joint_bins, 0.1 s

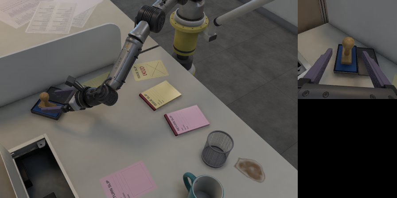R joints -25 72 16 37 -74 65 -63, 695 93 63, 56 -70 -45, -78 -63 0, 75. Camera 801 792 801, -40 -53 -74, -83 56 5

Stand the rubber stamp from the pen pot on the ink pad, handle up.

124 119 130 134 130 131 128 254
